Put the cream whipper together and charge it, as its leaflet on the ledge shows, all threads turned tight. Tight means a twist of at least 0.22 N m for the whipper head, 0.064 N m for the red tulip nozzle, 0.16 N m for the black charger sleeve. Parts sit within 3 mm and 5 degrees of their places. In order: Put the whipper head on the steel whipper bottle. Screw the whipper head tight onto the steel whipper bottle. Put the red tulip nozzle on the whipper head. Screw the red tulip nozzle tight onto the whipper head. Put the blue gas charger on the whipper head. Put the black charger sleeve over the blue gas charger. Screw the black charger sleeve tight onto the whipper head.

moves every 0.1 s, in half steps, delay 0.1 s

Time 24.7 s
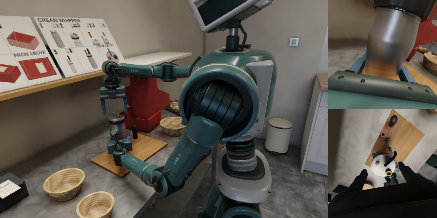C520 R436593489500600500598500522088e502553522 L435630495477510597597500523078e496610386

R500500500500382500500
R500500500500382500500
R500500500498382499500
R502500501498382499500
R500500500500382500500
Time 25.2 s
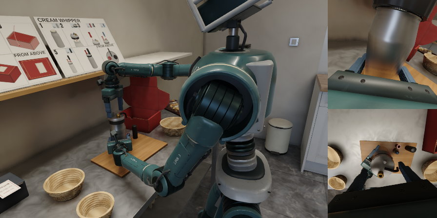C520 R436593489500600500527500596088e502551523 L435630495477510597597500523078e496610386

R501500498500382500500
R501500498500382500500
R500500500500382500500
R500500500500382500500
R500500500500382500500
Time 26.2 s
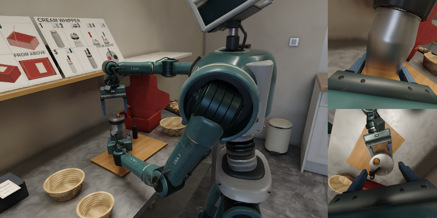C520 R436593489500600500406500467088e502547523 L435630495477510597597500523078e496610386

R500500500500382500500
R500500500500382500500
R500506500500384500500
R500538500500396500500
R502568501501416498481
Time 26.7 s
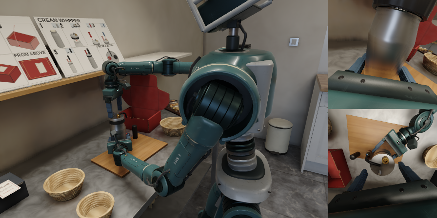C520 R436594489499600500484500401088e502546524 L435630495477510597597500523078e496610386

R502554501501452498500
R501520498500482500500
hold
hold
hold
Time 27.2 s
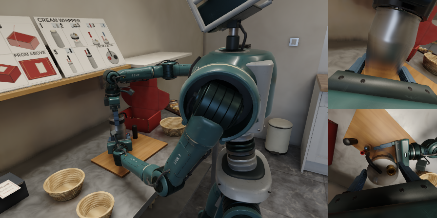C520 R436603489500600500524500403088e502550523 L435630495477510597597500523078e496610386

hold
hold
R499498502500508500500
R499498502500550500500
R499498502500594500500
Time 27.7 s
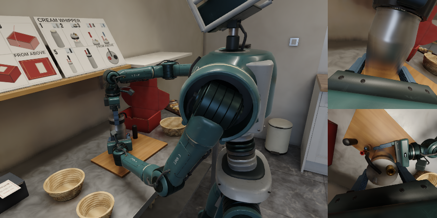C520 R436603489500600500522500403074e502550523 L435630495477510597597500523078e495610386

R499500502502616501500
R500500500502622501500
R500498500502622501500
R500498500502620501500
R500498500502622501500
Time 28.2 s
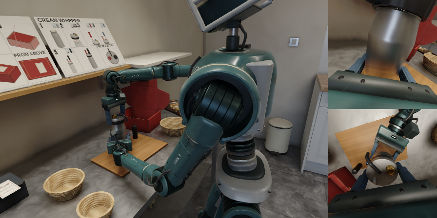C520 R436603489500600500430500428074e503552523 L435630495477510597597500523078e496610386

R500500500502622501500
R498500499502622501500
R498500499502622501500
R498500499501620503500
R498500499501620503500
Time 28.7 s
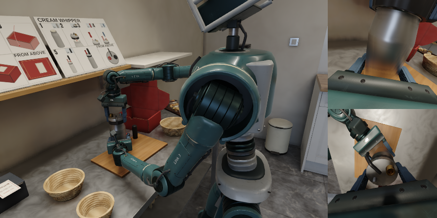C520 R436604489501600500405501532074e503554523 L435630495477510597597500523078e495610386

R497500501501622503500
R496500500502622501500
R496500500502622501500
R497500501503622504500
R497500501503622504500
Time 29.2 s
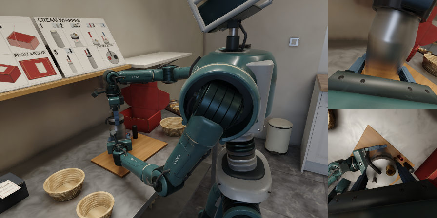C520 R436604489501600499486501599074e503556522 L435630495477510597597499523078e495609386

R496500503502622501500
R496500503502622501500
R497500501502622501500
R497500501502622501500e499518493
R497500501502622501500
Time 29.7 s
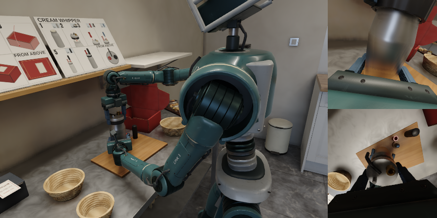C520 R436604489500600499583500556074e503559522 L435630495477510597597500523078e495609386

R499500502502622501500
R499500502502622501500
R499498502502622501500
R499498502500614500500
R499498502500572500500
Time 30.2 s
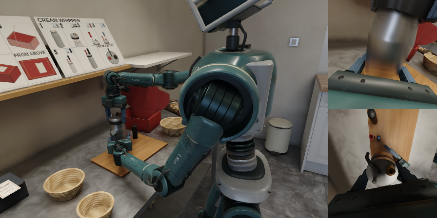C520 R436604489500600500586500450074e503563520 L435630495477510597597500523078e496610386

hold
hold
hold
R500498500501500503514
hold
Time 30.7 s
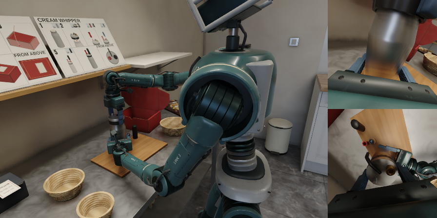C520 R436604489501600500567499425074e503564519 L435630495477510597597500523078e495610386

hold
R500500500
hold
hold
R500480500501482498500
R500442500501450498500
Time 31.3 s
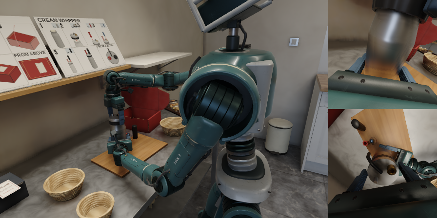C520 R436604489499600500567500425088e503564520 L435630495477510597597501523078e496610386

R501434498498420499500e492450510
R502464501498402499500e498456512
R500492500500394500500
R500500500500390500500
R500500500500390500500
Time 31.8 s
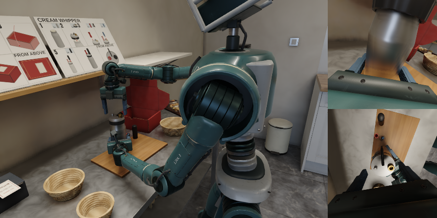C520 R436594489500600500599500488088e502555521 L435630495477510597597501523078e496610386

R501500503500390500500
R500500500500390500500
R500500500500390500500
R500500500498390499500
R500500500500390500500
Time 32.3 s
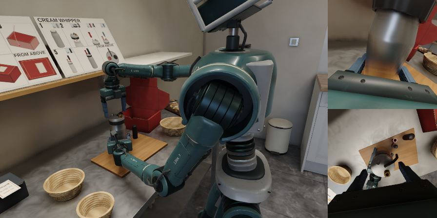C520 R436594489500600500563500578088e502552522 L435630495477510597597501523078e496610386

R500500500500390500500
R501498498500390500500
R500500500500390500500
R500500500500390500500
R500500500500390500500
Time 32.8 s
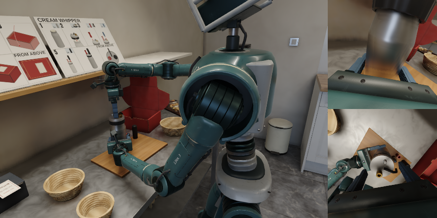C520 R436594489500600500467500595088e502550523 L435630495477510597597501523078e496610386

R500500500498390499500
R500520500498396499500
R500556500500408500500
R502566501500434500481
R502536501500468500500
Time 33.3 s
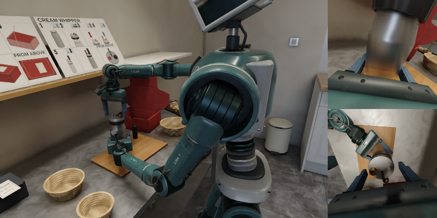C520 R436599489500600500404500528088e502551523 L435630495477510597597501523078e496610386

R500508500
hold
hold
R497500501500500500494
hold
hold
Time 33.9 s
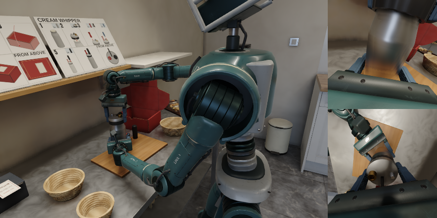C520 R436604489500600500401500514075e503553523 L435630495477510597597500523078e495610386

R498500499502550501500
R498500499502600501500
R498502499502622501500
R497502501501624503500
R497502501501624503500
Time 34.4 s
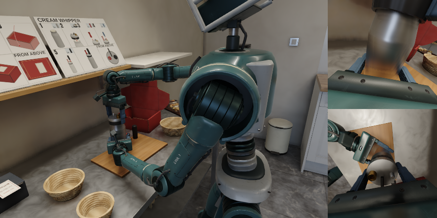C520 R436604489501600500423501564075e503554523 L435630495477510597597500523078e495610386

R497502501501624503500
R497502501502624501500
R497502501502624501500
R497502501502624501500
R497502501502624501500
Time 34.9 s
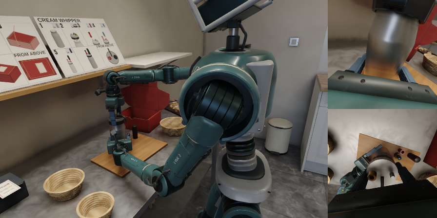C520 R436604489500600499524500597075e503556522 L435630495477510597597500523078e495609386

R496502503502624501500
R497502501502624501500
R497502501502624501500
R497502501502620501500
R498502504502602501500
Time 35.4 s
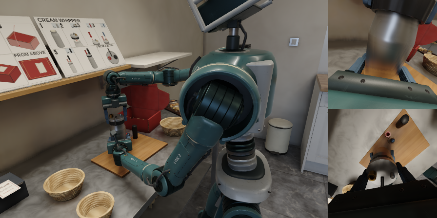C520 R436604489500600500598500521075e503559521 L435630495477510597597500523078e495609386

R498502504502580501500
R499502502502560501500
R497502501499546502500
R497500501499536502500
R497500501500528500500e500510496
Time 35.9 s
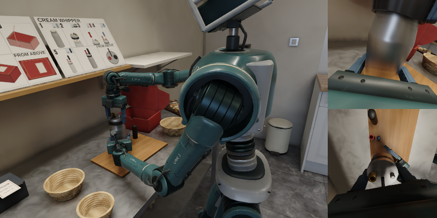C520 R436604489500600500591500458074e503561521 L435630495478510597597500522078e495609386

hold
R497500501502510501500
hold
hold
R497494501 L502494501
